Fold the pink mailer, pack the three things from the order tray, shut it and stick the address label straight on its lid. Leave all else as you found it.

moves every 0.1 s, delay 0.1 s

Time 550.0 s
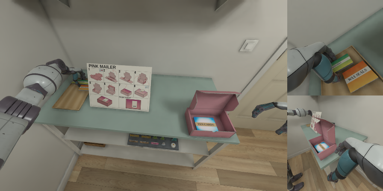C547 R659642332452582469445500584091t521502654i530614655m505614655e663578227 L364668444500600500489500401061t521482653i529402654m506400654e381595310 E506547

L499509499t500495500i500504500m500504500
L499508499t500491500i500508500m500508500
L500507499t500488500i500511500m500510500
L500505500i500511500m500511500
L500504500t500488500i500510500m500506500
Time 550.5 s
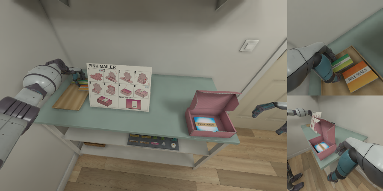C547 R659641331452582469445500584091t521502654i530614655m505614655e663578227 L364668443500600499489500401052t521480653i529408654m506408654e380595309 E506547

L500503501t501501500i500499500m500499500
L500503500t501494499i500502499m500500499
Lt501487498i500506499m500503499
Lt501482497i500510498m500506499
Li500510498
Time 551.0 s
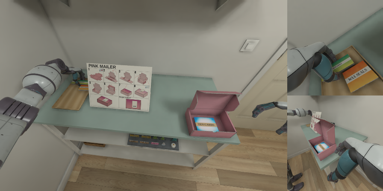C547 R659641331452582469445500584091t521502654i530614655m505614655e664578227 L364667443500600500489500401044t521476653i530412654m506412654e380595309 E506547

L500500499t501482496i500512497m500507498
L501487497t501482497m500507498
L502470492
L505453480
L507449466
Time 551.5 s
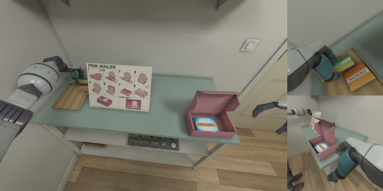C547 R659641331452582469445500584091t521502654i530614655m505614655e664578226 L365659441500600500489500401043t521476653i530413654m506413654e376595305 E506547

L508464448
L506484433500499499500e445496434
L505497425
L504497424
L505497427
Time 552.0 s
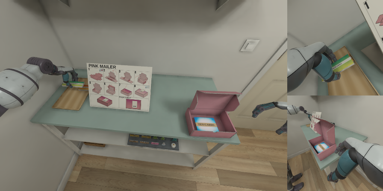C547 R659641331452582469445500584091t521502654i530614655m505614655e664578226 L369647411499600502490501400043t521476653i530413654m506413654e350593276 E506547

L505498431
L505498436
L504498441498499499500
L505498445
L523497451
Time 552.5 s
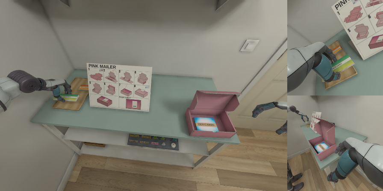C547 R659641331452582469445499584091t521502654i530614655m505614655e664578226 L372645378499600501491501400043t521476653i530413654m506413654e331572247 E506547

L546496456
L562496460
L566495462499500499500
L567496466e503522502
L568497471499499499500
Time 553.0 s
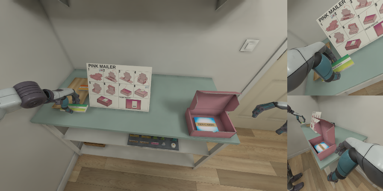C547 R659641331452582468445500584091t521502654i530614655m505614655e664578226 L398643356499600501492501400043t521476653i530413654m506413654e327555242 E506547

L569499478
L570500484
L573501487
L575500488e543578532
L575500487e550571536
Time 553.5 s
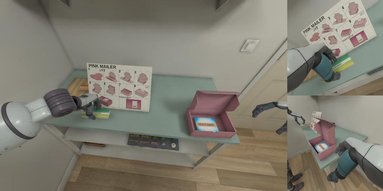C547 R659641331452582468445500584091t521502654i530614655m505614655e664578226 L434642346500600500493500400043t521476653i530413654m506413654e337589248 E506547

L575500487500499500500e557565538
L575501487e563560539
L575501487e567553539
L575501487e571546537
L575499487e574539535
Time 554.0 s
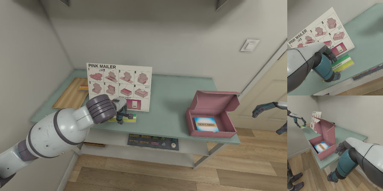C547 R659641331452582468445500583091t521502654i530614655m505614655e664578226 L473642339500600500494500400043t521476653i530413654m506413654e366622267 E506547

L575500487499500500500e576532532
L575501486499499500500e577527529
L575500486e577521525
L574500486e576516521
L574499487e575511517
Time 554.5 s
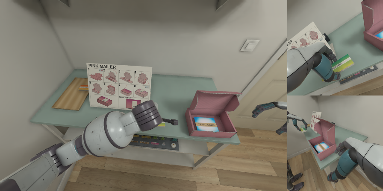C547 R659641331452582468445500583091t521502654i530614655m505614655e664578226 L511643333500600499495500400043t521476653i530413654m506413654e405638283 E506547

L574500487500500500500e574507514
L575501488e573503511
L575502490e571500507
L575502493e569496504
L575503494e567493502
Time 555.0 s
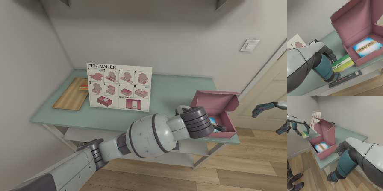C547 R659641331452582468445500584091t521502654i530614655m505614655e664578226 L550643327499600499495499400043t521476653i530413654m506413654e444641291 E506547

L575503496e560480515
L574504499e551463532
L567506515e541448546
L557509534e532441549
L537518540e516450540
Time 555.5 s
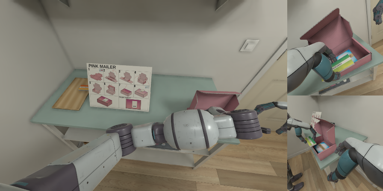C547 R659641331452582468445500584091t521502654i530614655m505614655e664578227 L587646330498600500495500400043t521476653i530413654m506413654e474627303 E506547

L518528533e501465529
L504535519e492478520
L498533508e491483516
L498526502e493489510
L498521501e495498503
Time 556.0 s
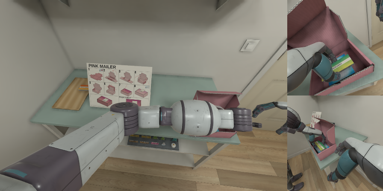C547 R659641331452582469445500584091t521502654i530614655m505614655e664578226 L595660341499600500495500400043t521476653i530413654m506413654e479608317 E506547

L499512501
L499504501
hold
hold
Lt501488498i500507499m500505499
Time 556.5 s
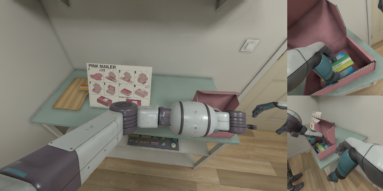C547 R659641331452582469445500584091t521502654i530614655m505614655e664578226 L595664341500600500495500400043t521476653i530413654m506413654e478608317 E506547

Lt500497500i500502500m500501500
Lt500501500i500499500m500499500
hold
Lt500501500i500499500m500499500
Li500499500m500499500
Lt500504500i500496500m500496500
L500500500t500507500i500492500m500492500
hold
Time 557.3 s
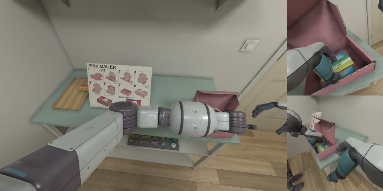C547 R659641331452582469445500584091t521502654i530614655m505614655e664578226 L595664341500600500495500400048t521478653i530409654m506410655e477608317 E506547

Lt501504500i500496500
Lt501499500
Lt501498500
Lt500498500
L500498500
L500494500
L500486499
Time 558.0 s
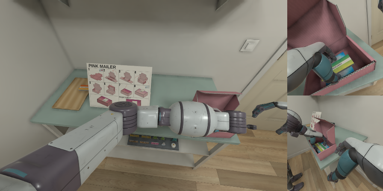C547 R659641331452582469445500584091t521502654i530614655m505614655e664578226 L595664341500600500495500400059t521482653i530403654m506403655e477608317 E506547

L500477498
L500466498e502481511
L500463498e503469518
L500475498e502474514
Le502490506
